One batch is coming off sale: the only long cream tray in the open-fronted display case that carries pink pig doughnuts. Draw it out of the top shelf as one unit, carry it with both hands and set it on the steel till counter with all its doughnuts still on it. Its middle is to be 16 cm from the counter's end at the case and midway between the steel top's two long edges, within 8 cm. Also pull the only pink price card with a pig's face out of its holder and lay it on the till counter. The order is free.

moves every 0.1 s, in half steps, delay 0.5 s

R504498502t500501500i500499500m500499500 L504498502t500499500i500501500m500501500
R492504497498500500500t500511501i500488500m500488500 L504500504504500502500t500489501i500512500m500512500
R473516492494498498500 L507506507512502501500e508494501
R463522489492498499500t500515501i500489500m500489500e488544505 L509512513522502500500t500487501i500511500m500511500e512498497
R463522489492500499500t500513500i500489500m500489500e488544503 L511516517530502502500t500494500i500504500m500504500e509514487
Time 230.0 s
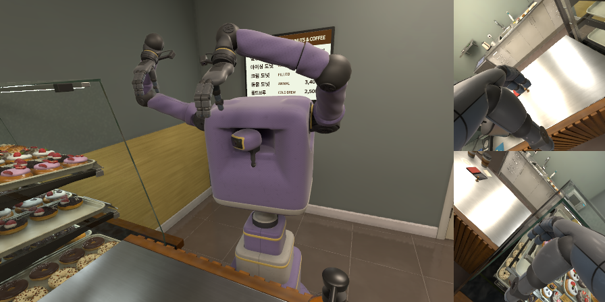C518 R425511484500600501462500408082t517489604i526592607m507592607e401520549 L489522407501600499538500592083t517511604i526408607m507408607e569505420

R465522489492500499500t500513500i500488500m500488500 L511522517536502503500t500495500i500505500m500505500
R465522489492498499500t500513500i500488500m500488500 L513524517538504503500t500495500m500502500
R465522491492498499500t500512500i500488500m500488500 L512524519536504503500t500485500i500510499m500506500
R465522491492498499500t500510500i500488500m500488500 L510526521536504503500t500494500i500504500m500502500
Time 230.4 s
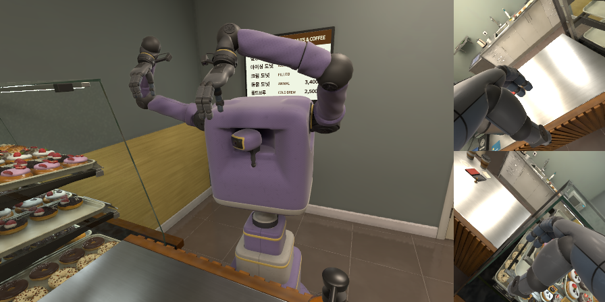C518 R419515482501600496463497407061t517503606i526579607m507579607e400526550 L490524410500599512539489591063t517498606i526420607m507420607e570504419

R465520491490498499500t500502499i500496499m500498499 L510526521536502503500t500503500i500501500
R465522493492498499500t501514496i500489496m500494498 L510526519536502501500i500498500m500498500
R465522493492498499500t500499500i500498500m500498500 L510528519536504501500
R465522493492498499500t501511497i500489497m500494499 L510528519536504503500
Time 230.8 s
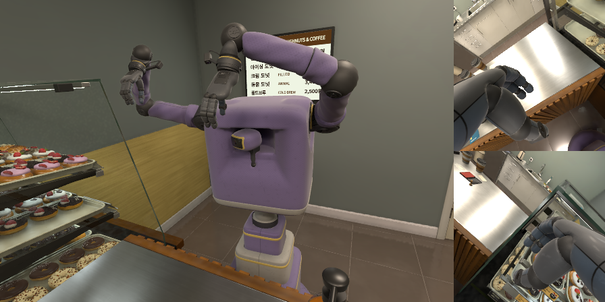C518 R411520479502600491464492407035t517516606i526567607m507567607e399534553 L491529413499593536541468585052t517492606i526424607m507424607e572511415

R465522493492500499500t500495501i500502501m500502501 L510530519536502503500
R465522495492500499500t501509498i500493498m500497499 L510532519536502503500
R465522495492498499500t499495502i500503501m500503501 L508530521536504503500
R463524495492498499500i500502501m500502501 L506532522538504503500
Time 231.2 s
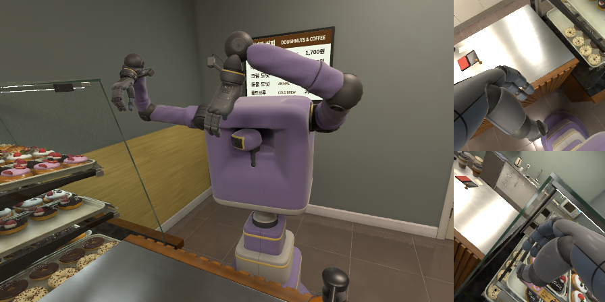C518 R403526477504599485465487407016t517526604i526558605m507558605e399540557 L492535418499580560544446572053t517494606i526425607m507425607e573519411

R463522495 L506534520536504503500
R465522495500504502500 L506534520536504503500
R465522495502506504500 L506534522536504501500
R468524497502506504500 L506534522536502501500
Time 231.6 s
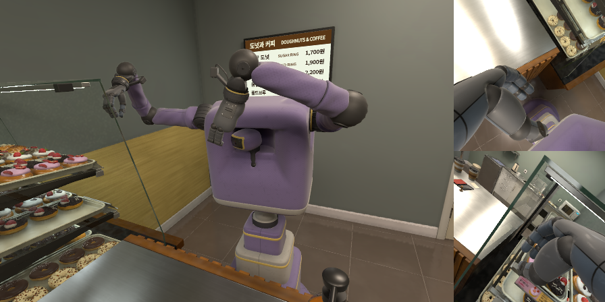C518 R394531475505598479466482408011t518528604i526555605m507555605e400545560 L494542423499560580547429553054t517495606i526425607m507425607e575530407

R466524499502506504500 L506534522536502503500
R466522497502504504500 L506536524536504503500
R466522497504506504500 L504536524534496501500
R466522497504506504500 L504536524530484498500
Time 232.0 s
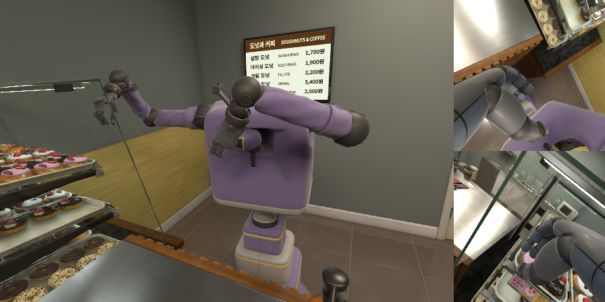C518 R385537474504597478465481409020t517522605i526558606m507558606e401547561 L494549428500535594549418530054t517495606i526425607m507425607e576543405

R466524497504506504500 L504536524526476494500
R464524499504506504500 L500536526523474492500
R464524499504506504500 L496538528523472492500
R462524499504506504500 L492538529523472492500
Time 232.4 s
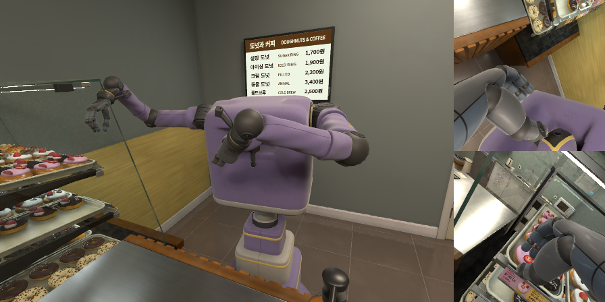C518 R377543473501598480461482410020t517522606i526558606m507558606e401548562 L494557433500508600550414507054t517495606i526425607m507425607e578557405

R466522501504506504500 L490538529523474492500
R470520500502506504500 L488540531523472492500
R476516500502504504500 L485540533523472492500
R480514502502504504500 L483540533524472494500
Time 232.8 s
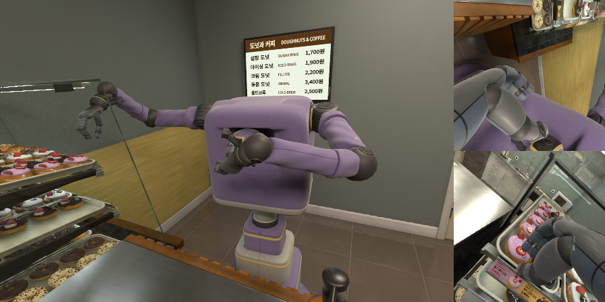C518 R368549472498599483458484411020t517522606i526558606m507558606e401548561 L493565438480489597545411499054t517495606i526425607m507425607e586567407

R482510501 L481540534522474494500
R486508501502502502500 L479542534523474492500
R494504500502502502500 L477542536523472492500
R500500502 L477544536523472492500
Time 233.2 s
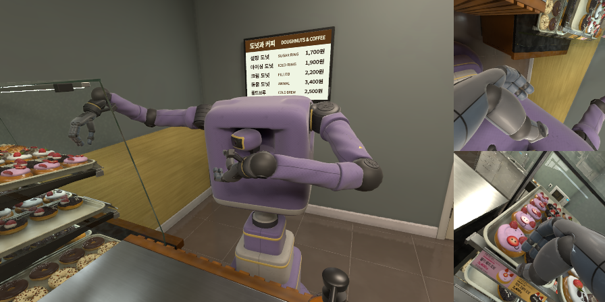C518 R360554472495599486455485412020t517522606i526558606m507558606e400547560 L489574445459474588540409492054t517495606i526425607m507425607e592577410

L475542536523474492500
L473544538523472492500
L477536534520476494500e480502500
L482526526516482495500
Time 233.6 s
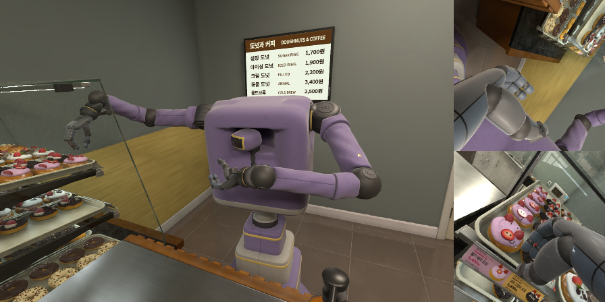C518 R357557472494599488453486413020t517522606i526558606m507558606e400547560 L483584452441463571538409484054t517495606i526425607m507425607e594585414

L491516513510490497500
L498504506
hold
hold
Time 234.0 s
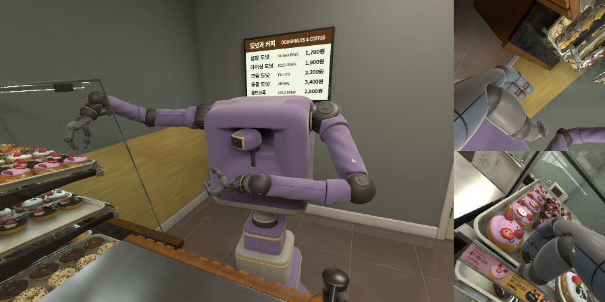C518 R357557472493599488453486413020t517522606i526558606m507558606e400547560 L477593459426456551537410475054t517495606i526425607m507425607e591588416

hold
hold
hold
R504494504 L504496502
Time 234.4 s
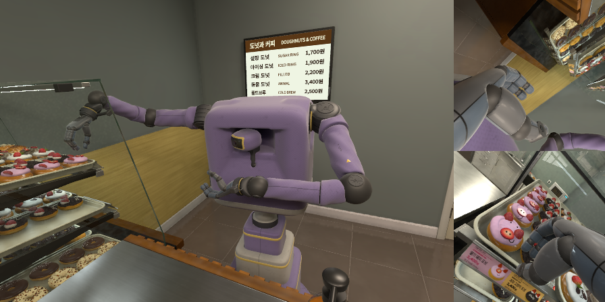C518 R357557472493599488453486413020t517522606i526558606m507558606e400547560 L475595460424454546537411473054t517495606i526425607m507425607e589588415

R506492504 L506494504
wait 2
L502498502
R502498502t500499500i500501500m500501500
R504506498506500498500
R505518492511500493500
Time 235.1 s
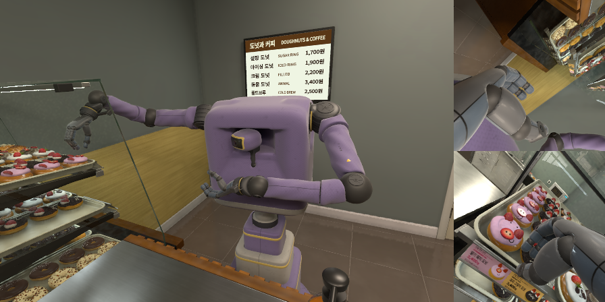C518 R357556472493599488453486413020t517522606i526558606m507558606e400547560 L475595460424455546537411473054t517495606i526425607m507425607e589587415

R505524490515500493500
R505526490515500493500
R504516494512500495500
R504504500
hold
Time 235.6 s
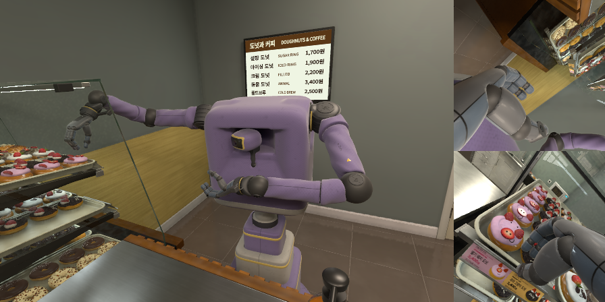C518 R357558472495599491453489413021t516522605i526559606m507559606e399546558 L475595460424455546537411473054t517495606i526425607m507425607e589587415

hold
hold
R502498500
R502502500
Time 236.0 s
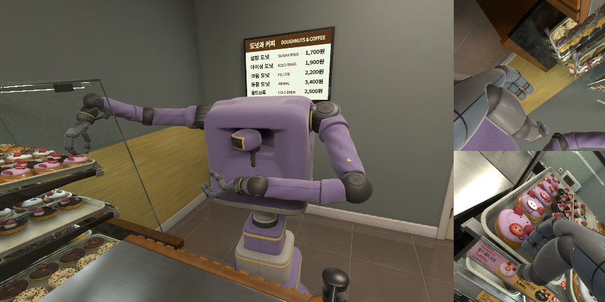C518 R357563470500600500452500412022t516522605i526559606m507559606e398544555 L475595460424455546537411473054t517495606i526425607m507425607e589587415

R504504502
R504504502
R504502502
R502502502
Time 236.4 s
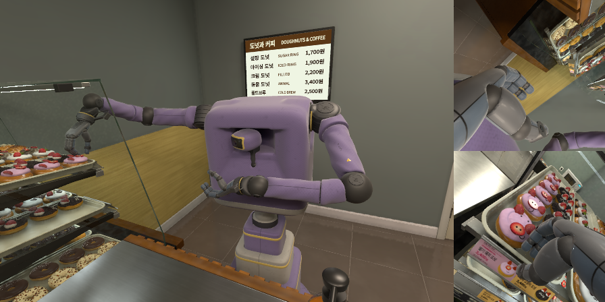C518 R357563470500600500452500412022t516522605i526559606m507559606e398544555 L475595460424455546537411473054t517495606i526425607m507425607e589587415

R502504502
R502504502
R504504502
R504504502
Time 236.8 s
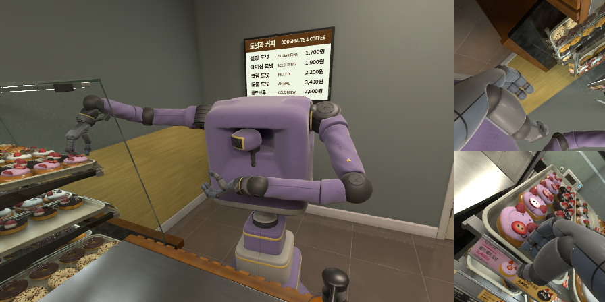C518 R358565470500600500452500412022t516522605i526559606m507559606e398545555 L475595460424455546537411473054t517495606i526425607m507425607e589587415

R504504502
R504504500
R502504500
R502504502
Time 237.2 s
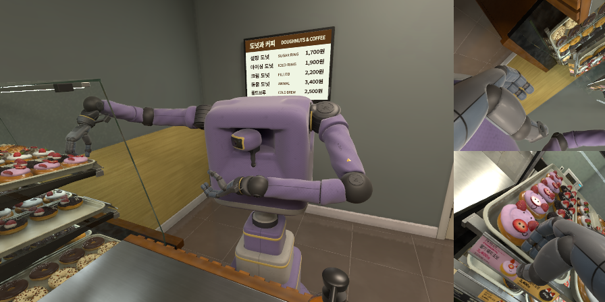C518 R357566470500600500452500412022t516522605i526559606m507559606e399545556 L475595460424455546537411473054t517495606i526425607m507425607e589587415

R504494502
hold
hold
hold
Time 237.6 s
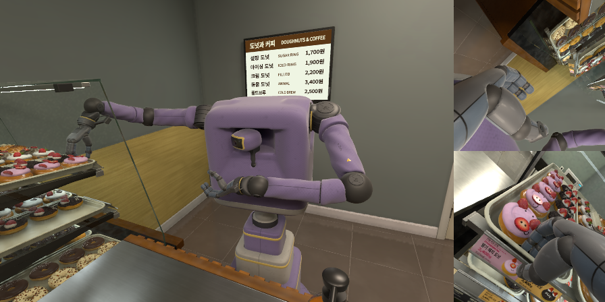C518 R357568470500600500452500412021t516522605i526559606m507559606e399545556 L475595460424455546537411473054t517495606i526425607m507425607e589587415

hold
Ri500500501
hold
hold
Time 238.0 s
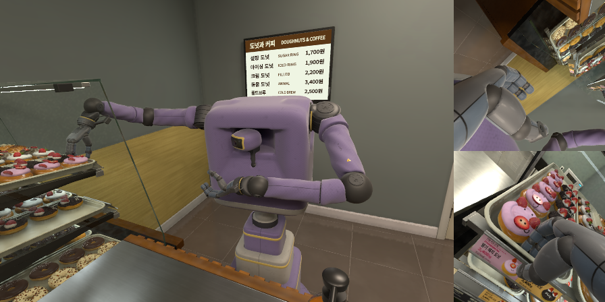C518 R357567470500600500452500412022t516522605i526559606m507559606e399545556 L475595460424455546537411473054t517495606i526425607m507425607e589587415

hold
hold
hold
hold
hold
hold
hold
hold
Ri500499500
hold
hold
hold
hold
hold
hold
hold
hold
Ri500500499
hold
hold
hold
hold
hold
hold
hold
Ri500500501
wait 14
Ri500499500
hold
hold
hold
hold
hold
hold
hold
hold
hold
Ri500500499
hold
hold
hold
hold
hold
Ri500500501
R502496502t500502500i500498500m500498500
R496494500t501505499i500497499m500499500
R492492501t501508498i500495498m500498499
R492492497i500496499
R493494491t500505499m500499500
R495494486t500497501i500501501m500501501
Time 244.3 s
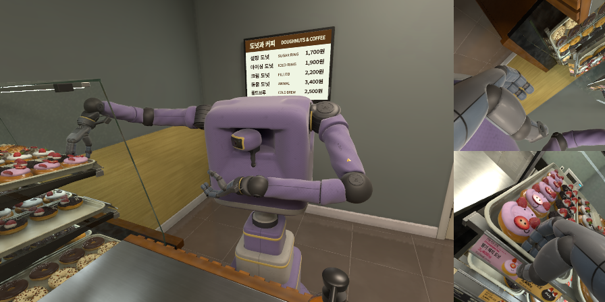C518 R357567470500600500452500412022t516522605i526559606m507559606e399545556 L475595460424455546537411473054t517495606i526425607m507425607e589587415

R495496484t500500501i500499500m500501501
R493498485t500496501i500502501m500502501
R493498485i500502501m500502501
R493500485t500502500
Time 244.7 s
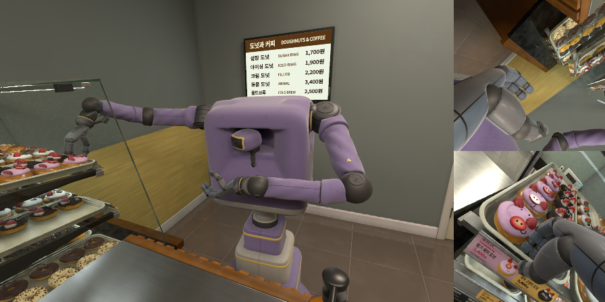C518 R355567469500600500452500412011t517529604i526556605m507556605e398544554 L475595460424455546537411473054t517495606i526425607m507425607e589587415

R495502486i500502501m500502501
R495504488498500500500t500510499
R495504490t500514499
Rt501517498
